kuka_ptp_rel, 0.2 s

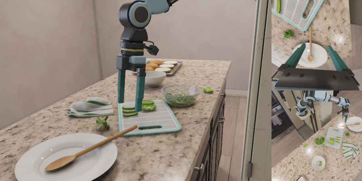R joints 1 42 46 89 -31 55 -8, 688 177 144, 7 13 -99, -86 51 0, 80. Torso joints 726. Camera 386 767 393, 41 -86 -31, -91 -41 -5

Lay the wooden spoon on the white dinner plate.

END
